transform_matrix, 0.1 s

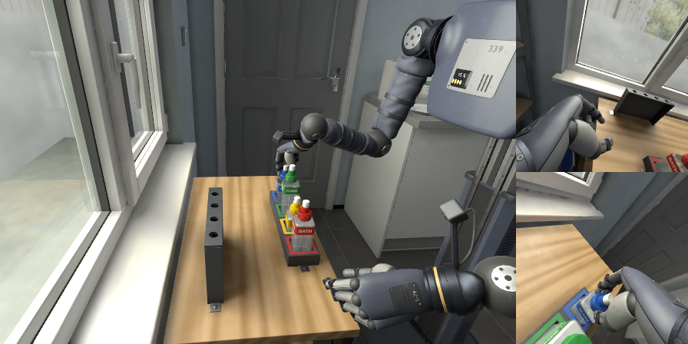R 450 -277 121, 1 0 -100, 18 -98 1, 26, tips 10 25 124, 25 64 125, 7 68 125, -10 42 56, -22 41 51. L 532 223 178, 16 -80 -57, -98 -19 0, 16, tips 15 -25 124, 15 -69 125, 6 -43 74, -10 -40 66, -22 -39 60. Camera 776 546 556, -25 -86 -44, -97 26 3
right matrix: 0.984 0.180 0.006 0.450 0.180 -0.984 -0.004 -0.277 0.005 0.005 -1.000 0.121; gripper: 0.026; thumb: 0.010 0.025 0.124; index: 0.025 0.064 0.125; middle: 0.007 0.068 0.125; ring: -0.010 0.042 0.056; little: -0.022 0.041 0.051
left matrix: 0.112 -0.981 0.159 0.532 -0.562 -0.195 -0.804 0.223 0.819 0.001 -0.573 0.178; gripper: 0.016; thumb: 0.015 -0.025 0.124; index: 0.015 -0.069 0.125; middle: 0.006 -0.043 0.074; ring: -0.010 -0.040 0.066; little: -0.022 -0.039 0.060

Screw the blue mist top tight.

right matrix: 0.985 0.172 0.002 0.449 0.172 -0.985 0.004 -0.277 0.003 -0.003 -1.000 0.120; gripper: 0.011; thumb: 0.013 0.033 0.123; index: 0.024 0.061 0.124; middle: 0.006 0.064 0.124; ring: -0.009 0.042 0.056; little: -0.021 0.041 0.052
left matrix: 0.112 -0.981 0.159 0.532 -0.562 -0.195 -0.804 0.223 0.819 0.000 -0.573 0.178; gripper: 0.015; index: 0.015 -0.068 0.125; little: -0.021 -0.039 0.059
